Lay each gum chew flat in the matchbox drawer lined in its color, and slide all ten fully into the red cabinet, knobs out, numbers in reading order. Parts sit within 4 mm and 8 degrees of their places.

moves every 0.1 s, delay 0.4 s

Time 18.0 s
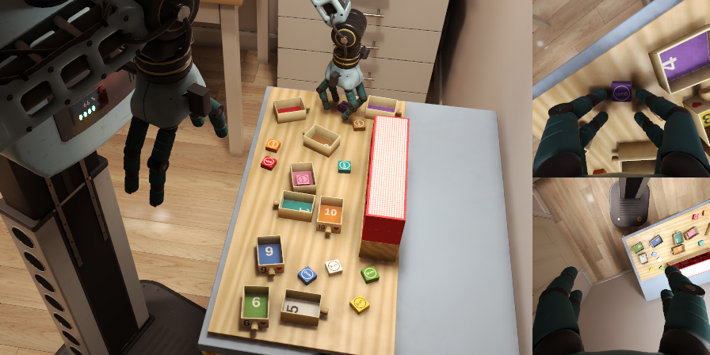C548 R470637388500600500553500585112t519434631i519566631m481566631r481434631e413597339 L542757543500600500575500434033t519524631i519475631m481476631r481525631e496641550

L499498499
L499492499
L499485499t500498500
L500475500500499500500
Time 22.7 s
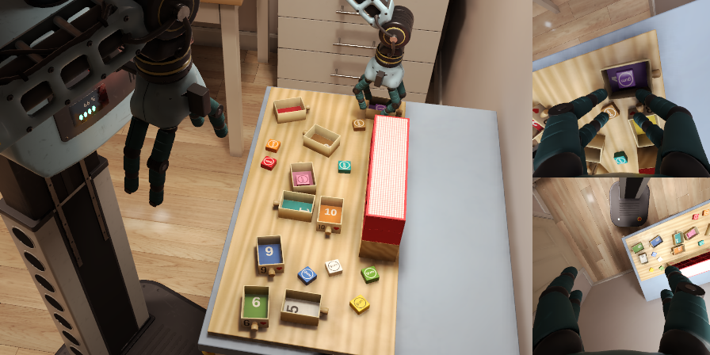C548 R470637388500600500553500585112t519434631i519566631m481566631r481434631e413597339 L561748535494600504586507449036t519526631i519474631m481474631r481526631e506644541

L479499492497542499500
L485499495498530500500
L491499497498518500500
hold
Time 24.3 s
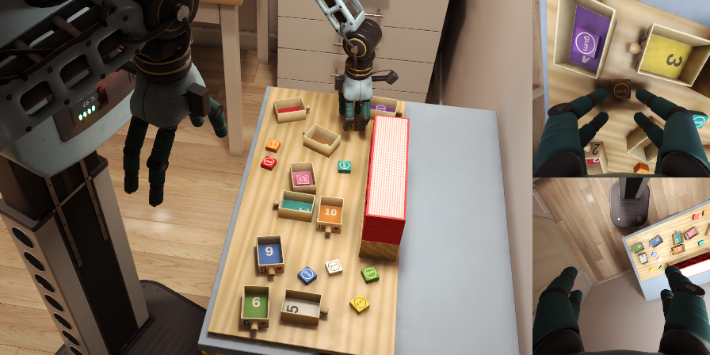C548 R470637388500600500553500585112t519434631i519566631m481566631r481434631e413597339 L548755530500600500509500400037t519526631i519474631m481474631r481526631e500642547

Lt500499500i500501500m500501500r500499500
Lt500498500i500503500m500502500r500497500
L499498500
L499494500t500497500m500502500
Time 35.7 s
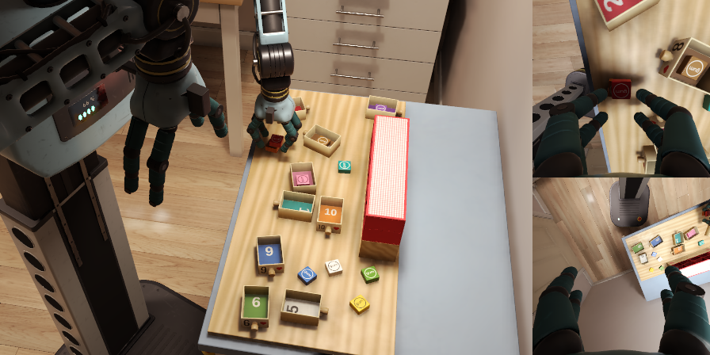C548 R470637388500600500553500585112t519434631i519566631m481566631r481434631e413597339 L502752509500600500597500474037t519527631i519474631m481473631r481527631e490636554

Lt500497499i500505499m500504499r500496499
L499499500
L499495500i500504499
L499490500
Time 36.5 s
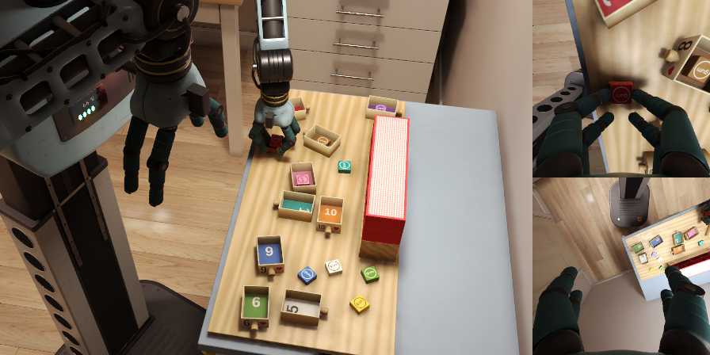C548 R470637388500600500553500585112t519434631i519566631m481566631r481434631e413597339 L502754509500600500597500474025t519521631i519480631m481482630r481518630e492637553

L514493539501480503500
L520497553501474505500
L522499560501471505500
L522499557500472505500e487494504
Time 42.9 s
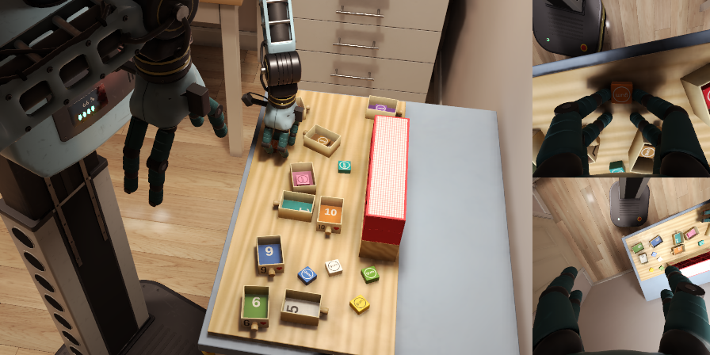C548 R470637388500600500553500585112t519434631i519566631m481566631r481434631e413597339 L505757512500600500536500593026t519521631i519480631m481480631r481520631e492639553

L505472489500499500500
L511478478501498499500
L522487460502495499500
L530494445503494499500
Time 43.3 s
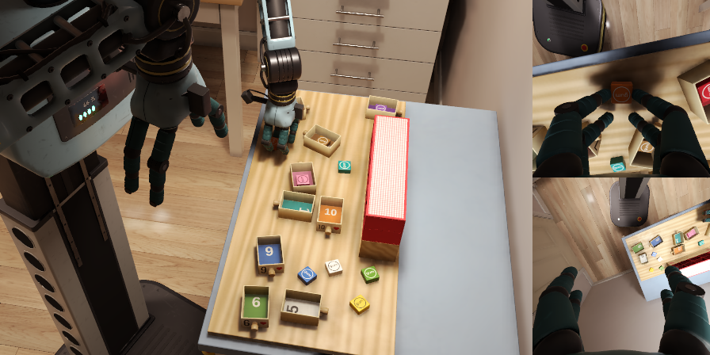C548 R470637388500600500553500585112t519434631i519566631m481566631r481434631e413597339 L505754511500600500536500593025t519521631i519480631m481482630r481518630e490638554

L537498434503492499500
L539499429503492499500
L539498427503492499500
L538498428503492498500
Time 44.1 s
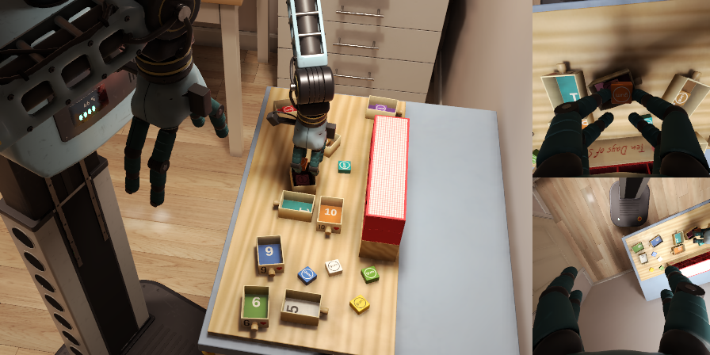C548 R471637388500600500553500585112t519434631i519566631m481566631r481434631e413597339 L521746485500600505526495596025t519521631i519480631m481482630r481518630e507645541

L507498485
hold
hold
L499500500
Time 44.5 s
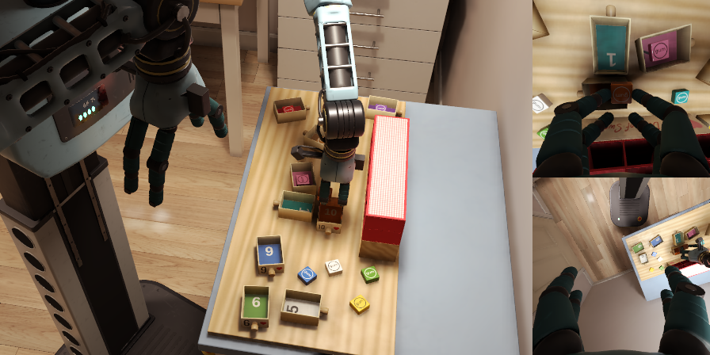C548 R470637388500600500553500585112t519434631i519566631m481566631r481434631e413597339 L534746463501600509517491598025t519521631i519480631m481482630r481518630e519650520

L499500500
hold
hold
L499504500
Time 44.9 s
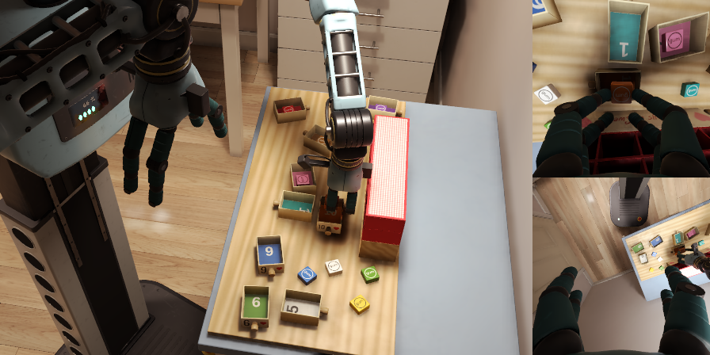C548 R470637388500600500553500585112t519434631i519566631m481566631r481434631e413597339 L535746460501600509516491598025t519521631i519480631m481482630r481518630e520651519

L498508500500499500500
L498513500
L498515500
L499513500
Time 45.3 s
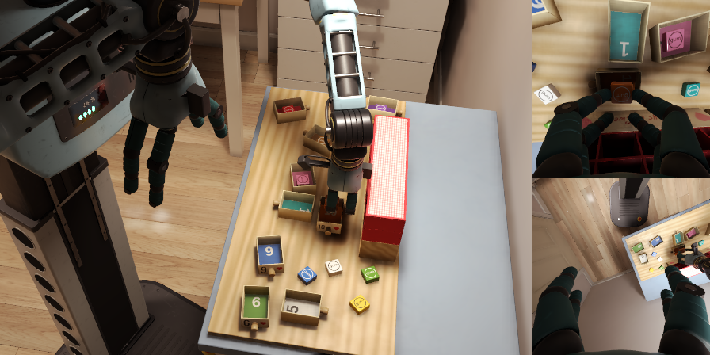C548 R470637388500600500553500585112t519434631i519566631m481566631r481434631e413597339 L535746460501600509516491598025t519521631i519480631m481482630r481518630e520651519

L499510500
hold
hold
L499500500
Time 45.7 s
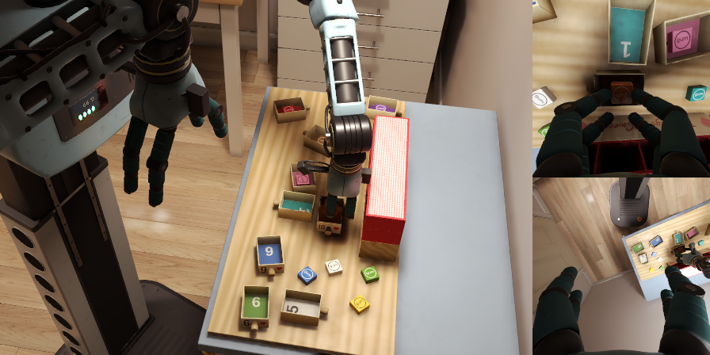C548 R470637388500600500553500585112t519434631i519566631m481566631r481434631e413597339 L535750460501600509516491598025t519521631i519480631m481482630r481518630e520652517

hold
hold
Lt500499500i500502500
Lt500499500i500499500
Lt500502500i500498500m500498500r500502500
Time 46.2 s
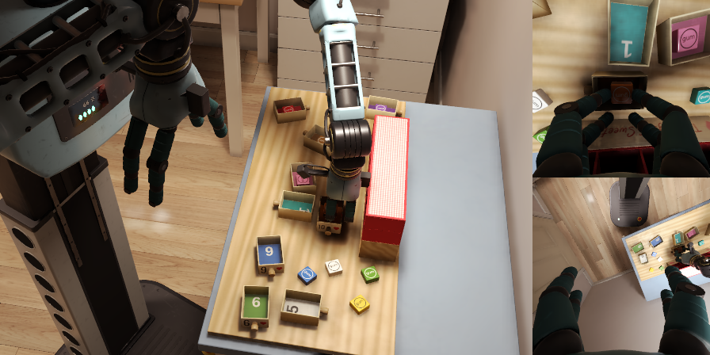C548 R470637388500600500553500585112t519434631i519566631m481566631r481434631e413597339 L535752460501600509516491598025t519521631i519480631m481482630r481518630e520654517

Li500498500
Lt500502500m500498500r500502500
Li500498500m500498500r500502500
L499497500i500499500m500497501r500503501
L499493500
L497489501
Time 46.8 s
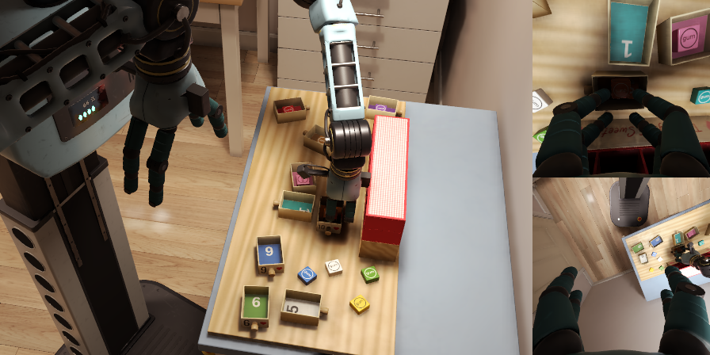C548 R470637388500600500553500585112t519434631i519566631m481566631r481434631e413597339 L535752460501600509516491598029t519523631i519477631m481480630r481520630e520654516

L494487502
L487489508499500499500t500503500i500497500m500496500r500504500
L477492515499500497500
L468496522498499495500t500503500e483504533
L470498530497499493500e473511542
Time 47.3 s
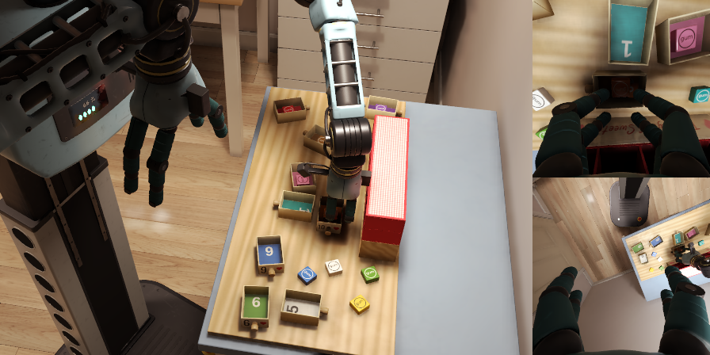C548 R470637388500600500553500585112t519434631i519566631m481566631r481434631e413597339 L535751460501600509516491598030t519523631i519477631m481478631r481522631e520653517

L479498536496498492500e465512548
L490498542496498491500e463505547
L497498543497498490500e463497545
L507498541497499489500e470490535
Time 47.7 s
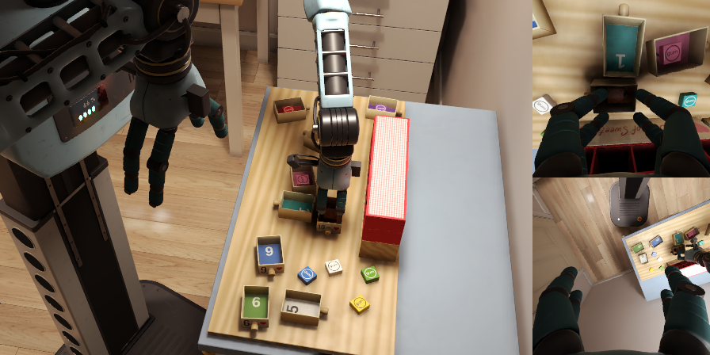C548 R470637388500600500553500585112t519434631i519566631m481566631r481434631e413597339 L529748464504600508515492598036t519526631i519474631m481474631r481526631e518652523

L516497537497499489500e477484527
L524497534497499489500e482484520
L528498532497498489500e484485517
L534498531496498487500e486488513
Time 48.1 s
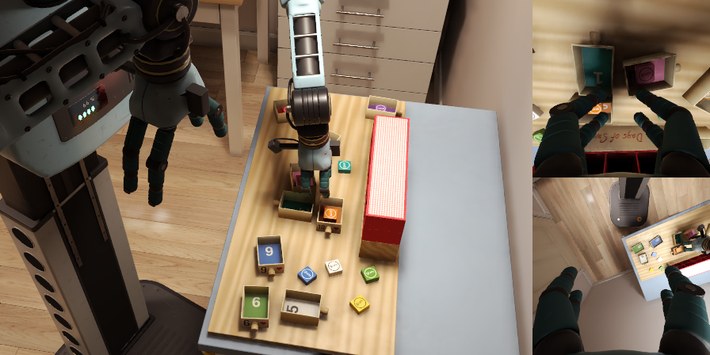C548 R470637388500600500553500585112t519434631i519566631m481566631r481434631e413597339 L524747476513599503512495599037t519527631i519474631m481474631r481526631e506654539

L540498530496498486500e487492511
L536498524497498488500e490494509
L526498516498498491500e493500505
L514498509499499495500e495502503
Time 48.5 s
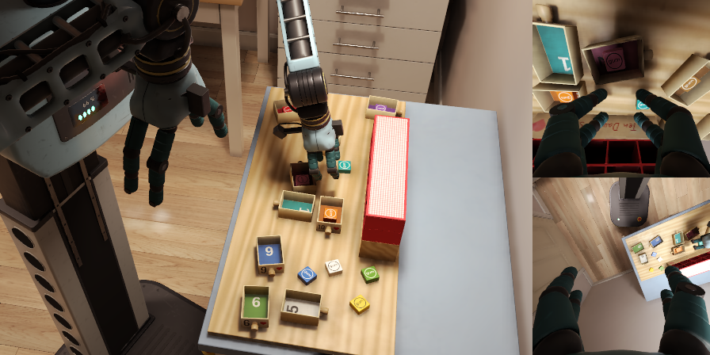C548 R470637388500600500553500585112t519434631i519566631m481566631r481434631e413597339 L531747487525597500511497599037t519527631i519474631m481474631r481526631e499649547

Le496503502
hold
L499499500
hold
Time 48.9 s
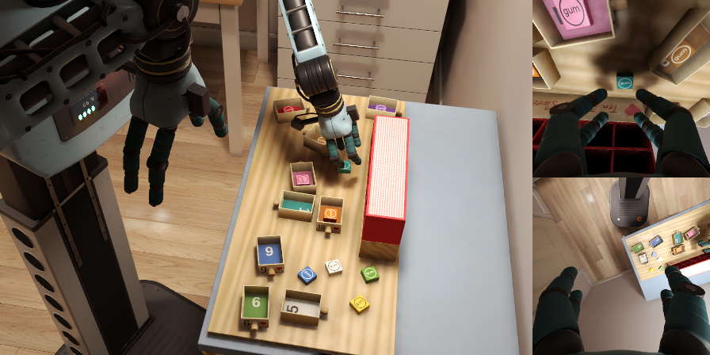C548 R470637388500600500553500585112t519434631i519566631m481566631r481434631e413597339 L543746495537593497508500600037t519527631i519474631m481474631r481526631e496647550

hold
hold
L499506500500499500500
L499513500500498500500e482530503
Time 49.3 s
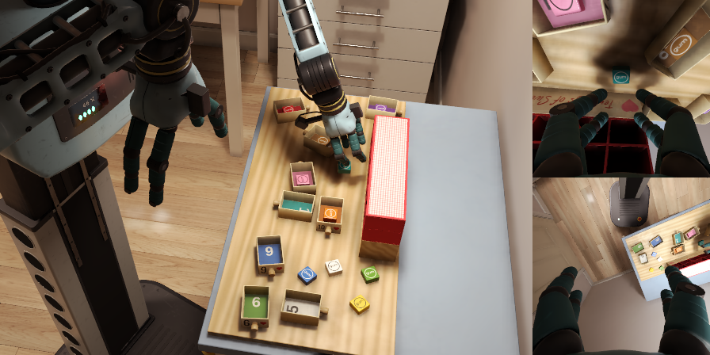C548 R470637388500600500553500585112t519434631i519566631m481566631r481434631e413597339 L545746496539592497508500600037t519527631i519474631m481474631r481526631e495647550

L498519500e475541502
L498522500e474542499
L498519500e478535497
L498515499t500495500i500506500m500505500r500495500e484527496
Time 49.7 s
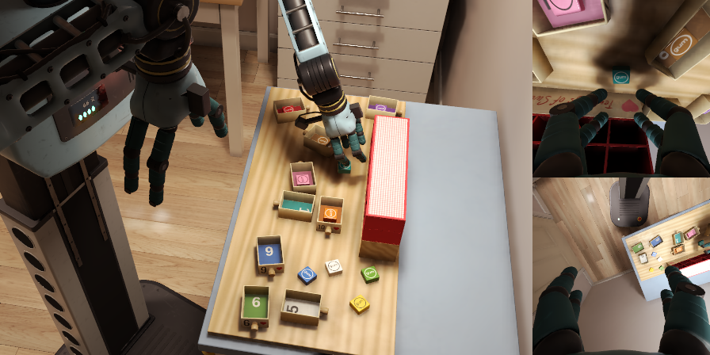C548 R470637388500600500553500585112t519434631i519566631m481566631r481434631e413597339 L545746496539592497508500600037t519527631i519474631m481474631r481526631e494648550

L498509499
Lt500495500i500506500m500505500r500495500
Lt500499500i500502500m500502500r500498500
Lt500497499i500504498m500504499r500496499
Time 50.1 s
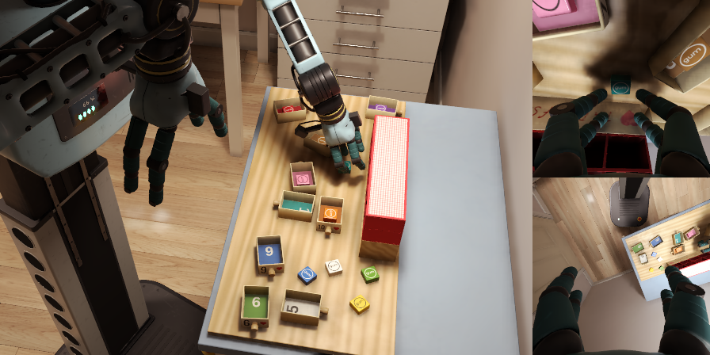C548 R470637388500600500553500585112t519434631i519566631m481566631r481434631e413597339 L545753496538592497506500600037t519527631i519474631m481474631r481526631e487661550

hold
hold
L499494500i500504500
L499487500e498495503
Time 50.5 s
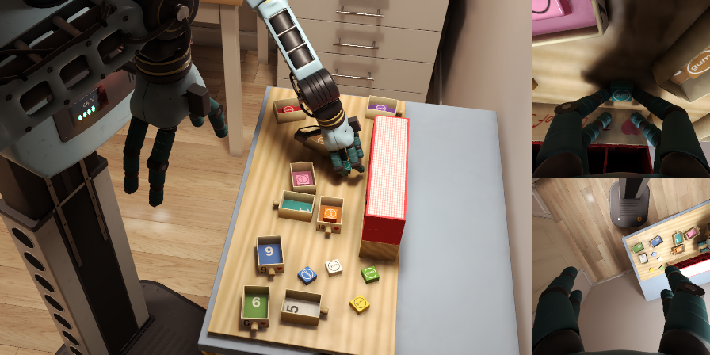C548 R470637388500600500553500585112t519434631i519566631m481566631r481434631e413597339 L544756496539592498506500600027t519522631i519479632m481479631r481521631e484665550

L499478500e495492506
L497472500e491491508
L492472498500505500500e488490510
L484476496500512499500e483492510
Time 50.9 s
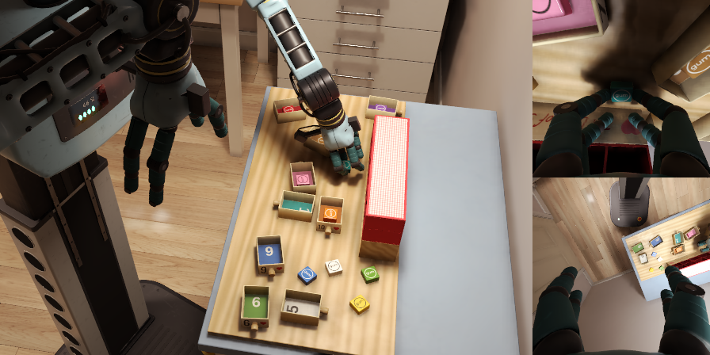C548 R470637388500600500553500585112t519434631i519566631m481566631r481434631e413597339 L545755496539592498506500600025t519521631i519480631m481481630r481518630e484664550

L471485492501524499500e473496511
L459492488502534499500e465499511
L450497485502543499500e460500510
L446498483502547499500e462498509
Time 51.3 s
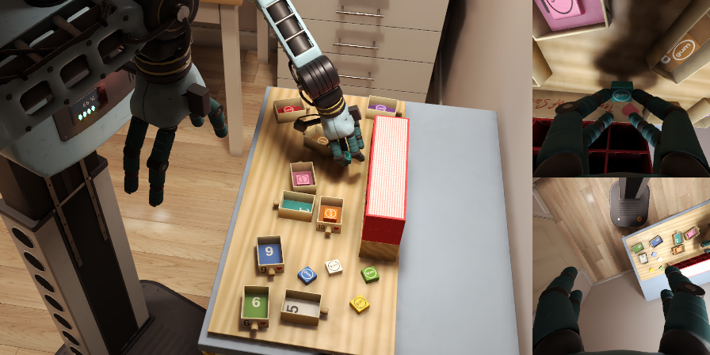C548 R470637388500600500553500585112t519434631i519566631m481566631r481434631e413597339 L543746496538592495511500599025t519521631i519480632m481482630r481518630e481661553

L444499479502548498500e468496507
L445499476502549498500e475496505
L448499470502549498500e486500501
L454500464501549498500e498506498
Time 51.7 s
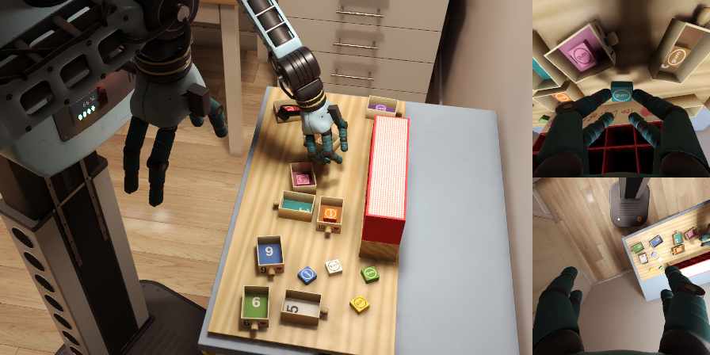C548 R470637388500600500553500585112t519434631i519566631m481566631r481434631e413597339 L531744492535592484545499589025t519521631i519480632m481482630r481518630e472660556

L469499455500549498500e525509493
L485500451500549498500e551508488
L502499454500546498500
L513499463500541498500
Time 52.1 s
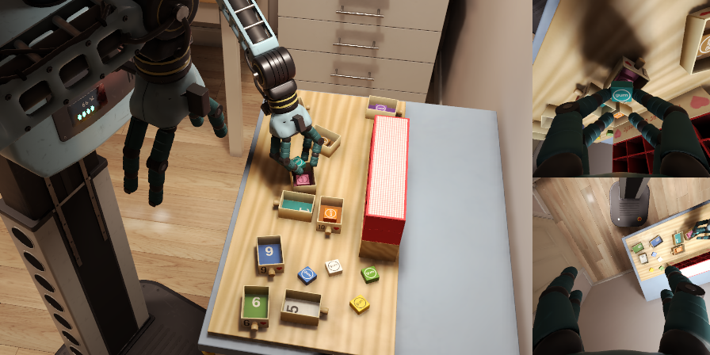C548 R470637388500600500553500585112t519434631i519566631m481566631r481434631e413597339 L512744482523592468588495547025t519521631i519480632m481482630r481518630e463660557

L516499475500531499500
L512498485500520499500
hold
L501498498499504500500
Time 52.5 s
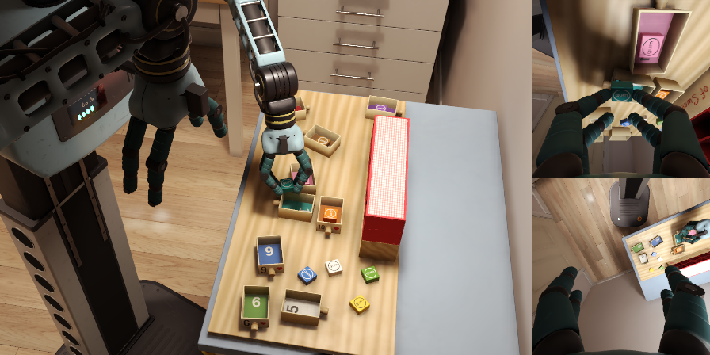C548 R470637388500600500553500585112t519434631i519566631m481566631r481434631e413597339 L508744468508592461600492503025t519521631i519480632m481482630r481518630e474663554

L500499500
hold
L500500500500500500500
hold
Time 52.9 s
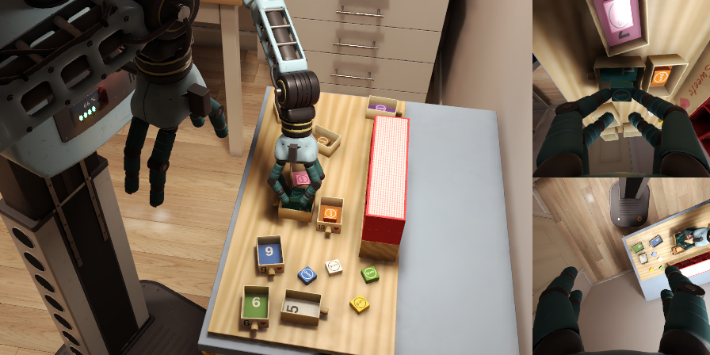C548 R470637388500600500553500585112t519434631i519566631m481566631r481434631e413597339 L512744462500592461598492480025t519521631i519480632m481482630r481518630e485664550

L499502500
L498506500501501500500
L498511500
L499514500
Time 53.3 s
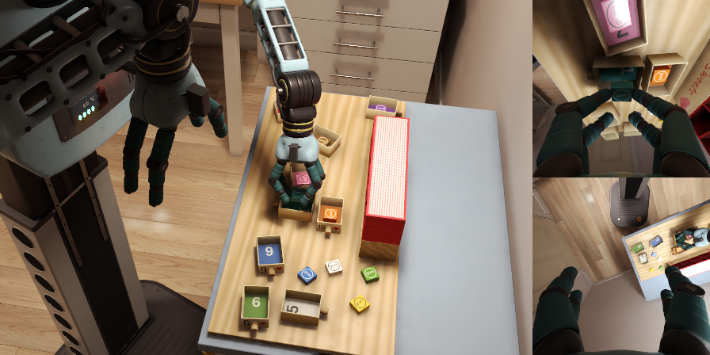C548 R470637388500600500553500585112t519434631i519566631m481566631r481434631e413597339 L512744462499592460598492479025t519521631i519480632m481482630r481518630e485664550

L500514500
L500512500
L499508500
hold
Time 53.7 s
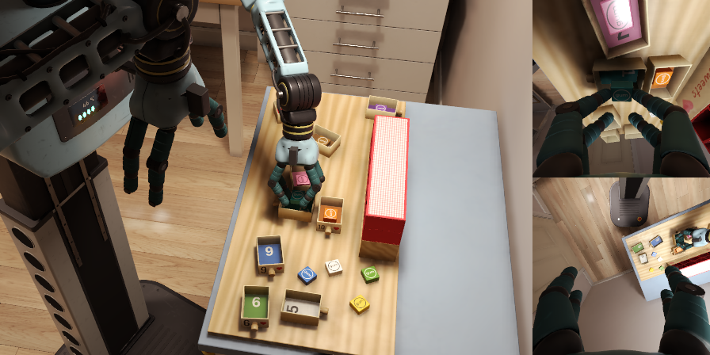C548 R470637388500600500553500585112t519434631i519566631m481566631r481434631e413597339 L512747463499592461597492478025t519521631i519480632m481482630r481518630e485666549

hold
hold
Lt500499500i500503499
L499500500i500501500
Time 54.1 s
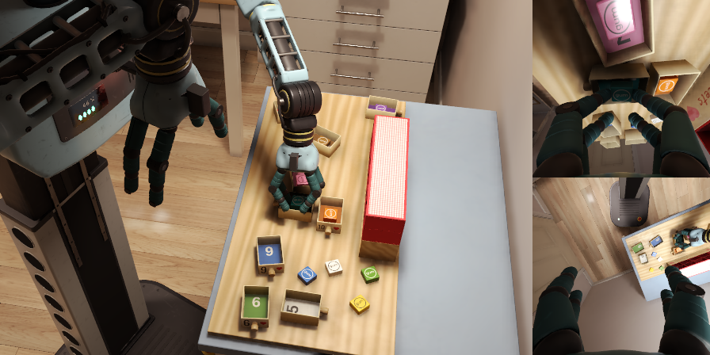C548 R470637388500600500553500585112t519434631i519566631m481566631r481434631e413597339 L512750462499592461597492478025t519521631i519480632m481482630r481518630e484668548

Lt500501500i500499500m500499500r500501500
Lt500502500i500498500m500498500r500502500
Li500498500
Lm500498500r500502500
L499499500i500497500m500498501r500503501
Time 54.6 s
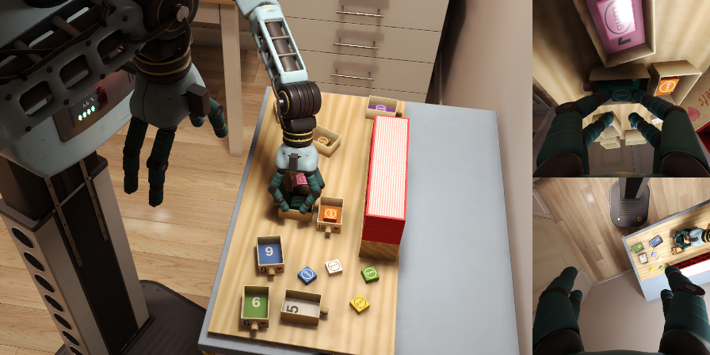C548 R470637388500600500553500585112t519434631i519566631m481566631r481434631e413597339 L512750462499592461597492479025t519521631i519480632m481482630r481518630e484669548

L499496500m500498501
L499492500
L499488498500499499500m500499500r500501500
L500487493502497499500t500503500i500497499m500496500r500504500
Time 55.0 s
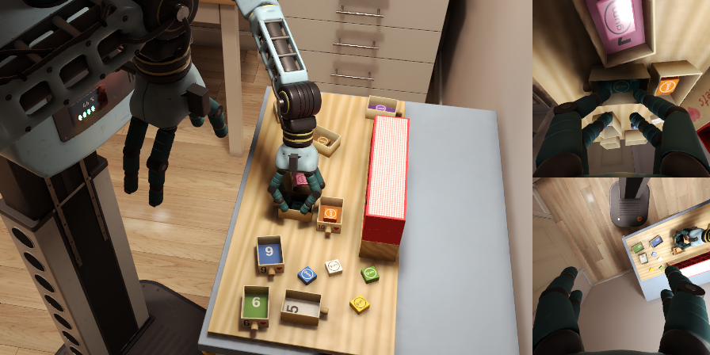C548 R470637388500600500553500585112t519434631i519566631m481566631r481434631e413597339 L512751462499592461597492479029t519523631i519478632m481480630r481520630e484669548

L504490478506492500500
L509495461510487501500m500496500
L514499442515481502500r500502500
L517501428519476503500
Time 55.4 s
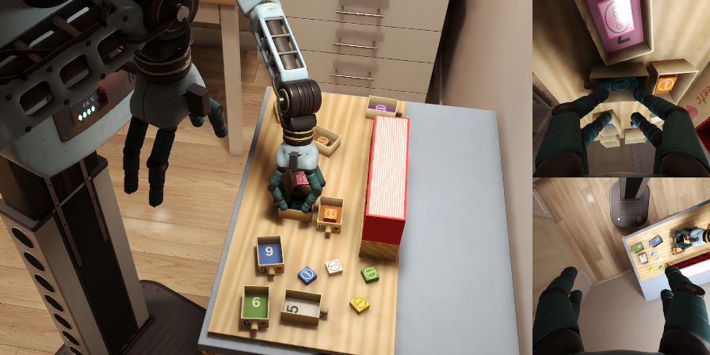C548 R470637388500600500553500585112t519434631i519566631m481566631r481434631e413597339 L512749462499592461597492479032t519523631i519476632m481478631r481522631e484668548

L520500421521474504500
L523499422520474505500e532530389
L528498437518478505500e539505406
L532498456514482504500e537490428
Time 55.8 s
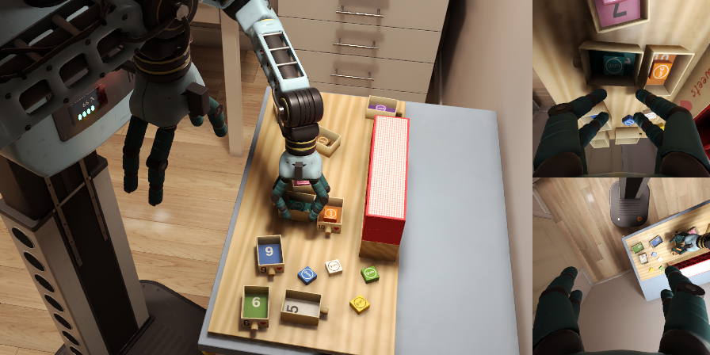C548 R470637388500600500553500585112t519434631i519566631m481566631r481434631e413597339 L515747453502595469599494490037t519526631i519473631m481474631r481526631e484680539

L529498478509488502500
L521498493504493501500
L511499500
hold
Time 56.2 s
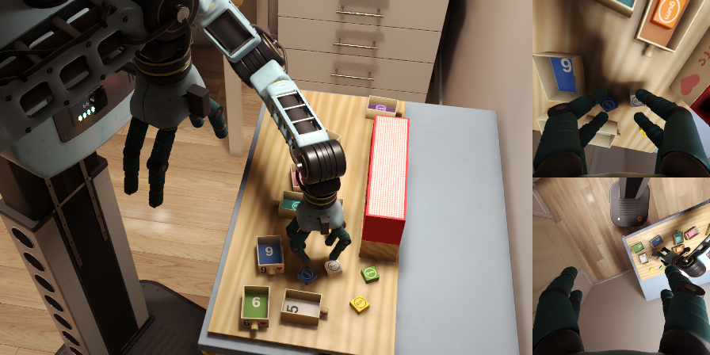C548 R470637388500600500553500585112t519434631i519566631m481566631r481434631e413597339 L523748429501600492598500518037t519526631i519473631m481474631r481526631e493693505

hold
hold
L499506501
L499513502
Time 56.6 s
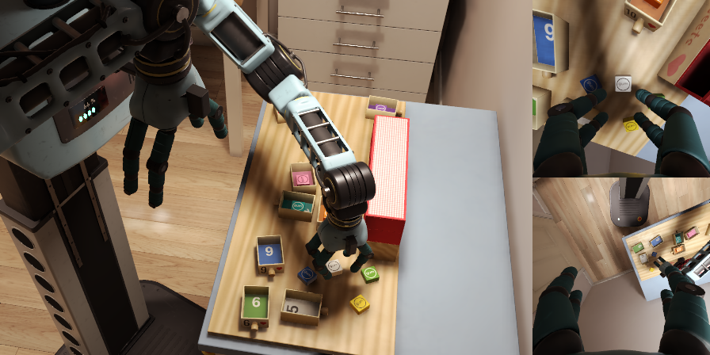C548 R470637388500600500553500585112t519434631i519566631m481566631r481434631e413597339 L531748424499600500596501528037t519526631i519473631m481474631r481526631e500690494

L499520502500501500500
L499522502
L499520501
L499515500t500495500i500504500m500505500r500495500
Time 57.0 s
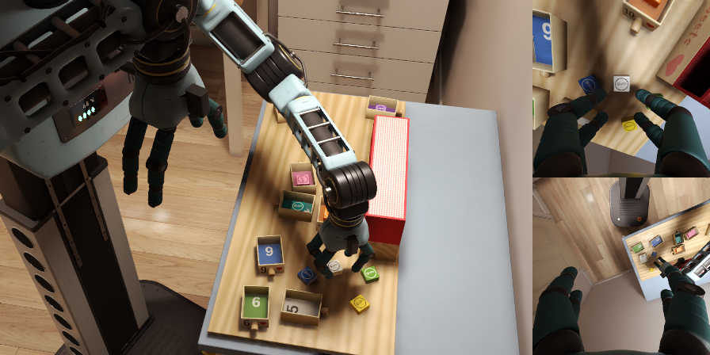C548 R470637388500600500553500585112t519434631i519566631m481566631r481434631e413597339 L531749424500600500596500528037t519526631i519473631m481474631r481526631e500690494

L499509500
Li500504500m500505500r500495500
L499501501t500496500i500504500m500504500r500496500
Li500504500m500503500r500497500
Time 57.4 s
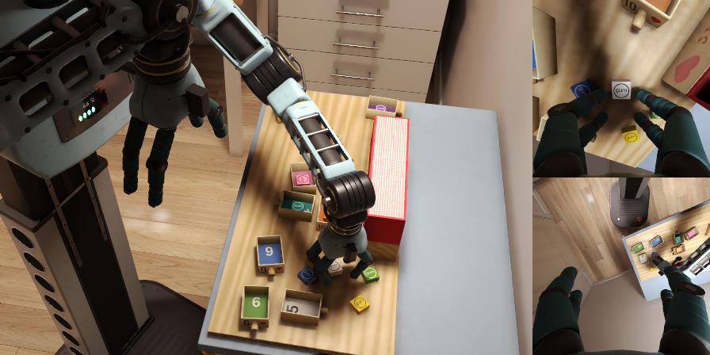C548 R470637388500600500553500585112t519434631i519566631m481566631r481434631e413597339 L531756424499600500596501528037t519526631i519473631m481474631r481526631e499691493

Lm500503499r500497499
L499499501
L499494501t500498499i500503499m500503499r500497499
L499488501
